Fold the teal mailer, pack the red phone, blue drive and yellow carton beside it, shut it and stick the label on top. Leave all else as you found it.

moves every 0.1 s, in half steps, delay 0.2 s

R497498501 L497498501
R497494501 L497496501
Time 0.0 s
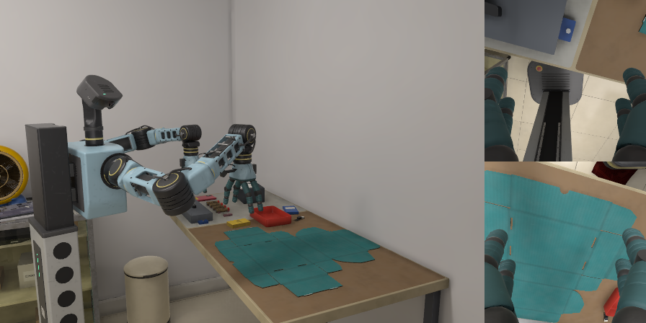C509 R499586558500600500437500578112t519434631i519566631m481566631r481434631e453563506 L447593642500600500563500422111t519566631i519434631m481434631r481566631e388548690

R498486499e500486500 L498486499e501488498
R496472499e500474500 L496474499e501474498
R496458499e500460500 L496458499e501460498
R496444501e501450503 L496446501e501452498
R497438501e503444503 L497438501e501446496
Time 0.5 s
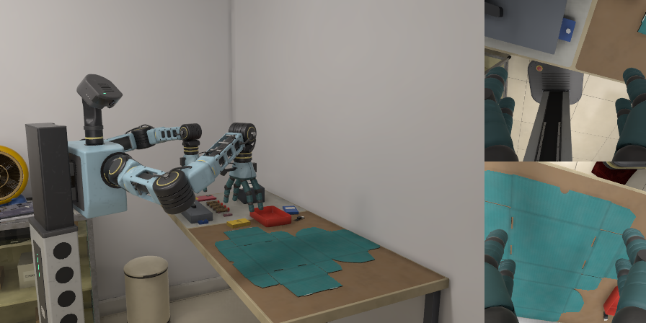C509 R499584558500600500437500578112t519434631i519566631m481566631r481434631e453562506 L447591642500600500563500422111t519566631i519434631m481434631r481566631e388546690

R497442501e503446503 L497442501e501448498
R497446501e502448501 L498446499e503450499
R496444501e500446500 L496446499e503448499
R496442501e500442500 L496444499e503444499
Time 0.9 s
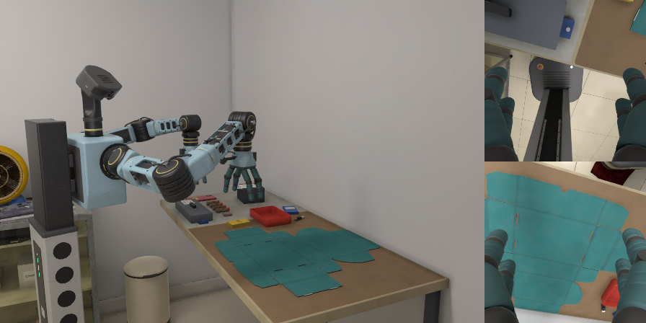C509 R499575558500600500437500578112t519434631i519566631m481566631r481434631e454553506 L447582643500600500563500422111t519566631i519434631m481434631r481566631e388538690

R496438499e500440500 L496440501e501440498
R496442499e500442500 L497442501e501444498
R498444499e502444501 L497444501e501446498
R497448501e500448500 L498448499e503450499
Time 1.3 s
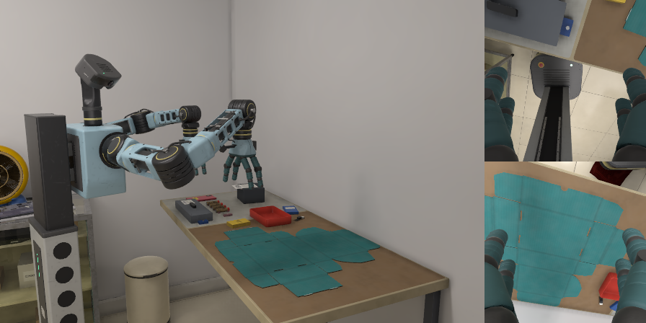C509 R499566558500600500437500578112t519434631i519566631m481566631r481434631e454544506 L447573642500600500563500422111t519566631i519434631m481434631r481566631e388529690

R497446501e500446500 L496446499e503448499
R496442501e500442500 L496442501e501444498
R496444501e500444500 L496446501e501446498
R496448501e502448501 L496450501e501450498
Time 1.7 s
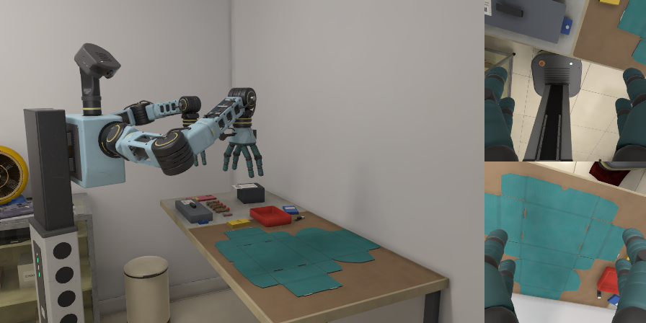C509 R499557558500600500437500578112t519434631i519566631m481566631r481434631e454535506 L447564642500600500563500422111t519566631i519434631m481434631r481566631e388520690

R497452501e502452501 L497452501e503454499
R497454501e500452500 L497454501e503452499
R498460499e499454497 L498460499e502454501
R496472499e499466497 L496474499
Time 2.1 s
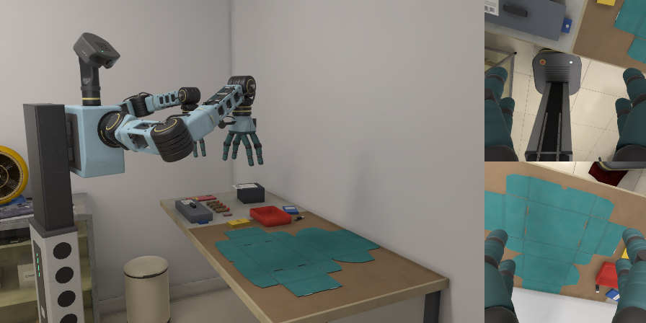C509 R499548558500600500437500578112t519434631i519566631m481566631r481434631e454527506 L447555642500600500563500422111t519566631i519434631m481434631r481566631e388511690

hold
L496494501
R497496501
hold
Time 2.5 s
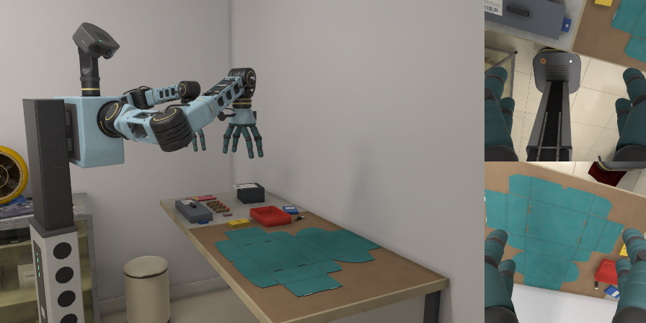C509 R499543558500600500437500578112t519434631i519566631m481566631r481434631e453521506 L447550642500600500563500422111t519566631i519434631m481434631r481566631e388506690

hold
hold
B500499499
B501494498
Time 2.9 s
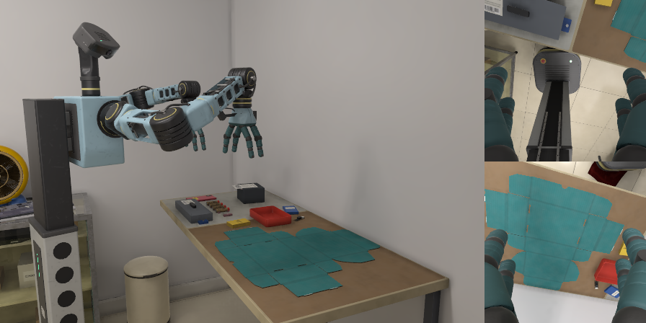C509 R499543558500600500437500578112t519434631i519566631m481566631r481434631e453521506 L447550642500600500563500422111t519566631i519434631m481434631r481566631e388505690

B502487495
B504478492
B505471489
B506464487
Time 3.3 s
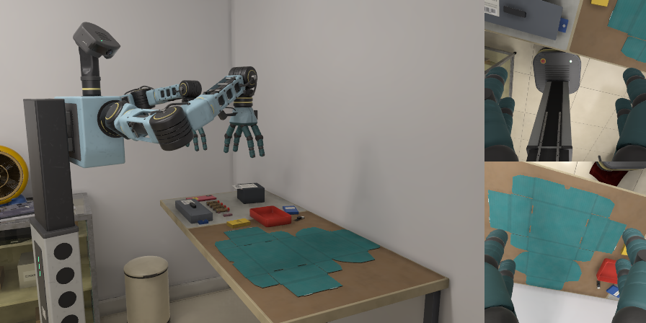C509 R501543555500600500438500578112t519434631i519566631m481566631r481434631e455521504 L450550640500600500562500422111t519566631i519434631m481434631r481566631e390505688

B507459485
B507453483
B508449481
B508445480
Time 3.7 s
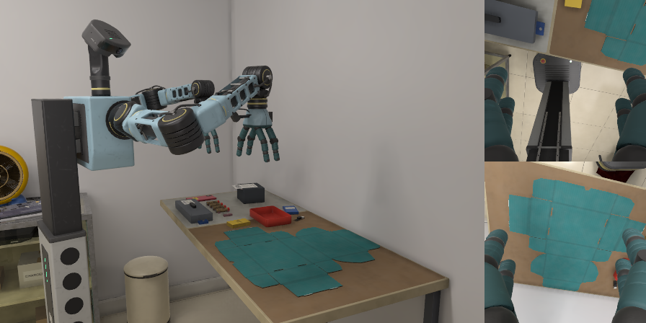C509 R512543538500600500441500581112t519434631i519566631m481566631r481434631e462521490 L464550625500600500559500419111t519566631i519434631m481434631r481566631e405505677

B509443479
B509441478
B509440477
B509440478
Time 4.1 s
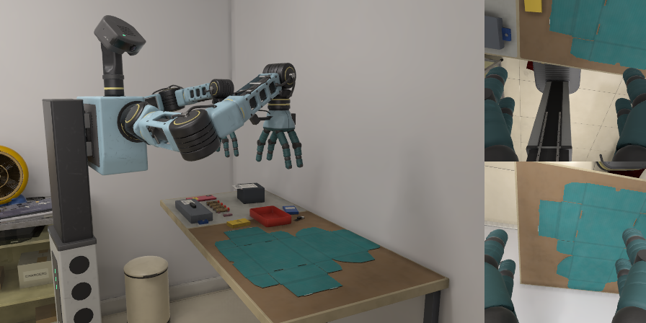C509 R525543512500600500446500584112t519434631i519566631m481566631r481434631e473521469 L483550602500600500554500416111t519566631i519434631m481434631r481566631e427505658

B509441478
B509444479
B508447480
B508451482
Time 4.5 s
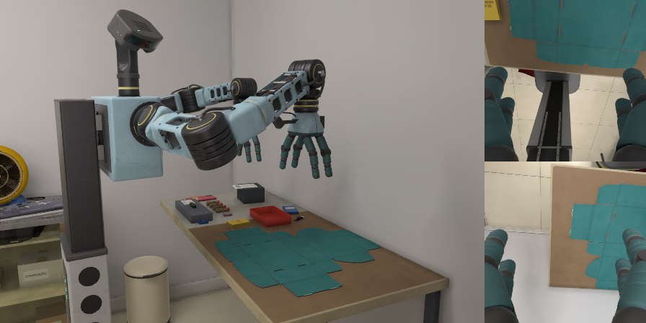C509 R538543484500600500452500588112t519434631i519566631m481566631r481434631e483521444 L502550576500600500548500412111t519566631i519434631m481434631r481566631e449505636

B507456484
B506462486
B505469488
B504476491
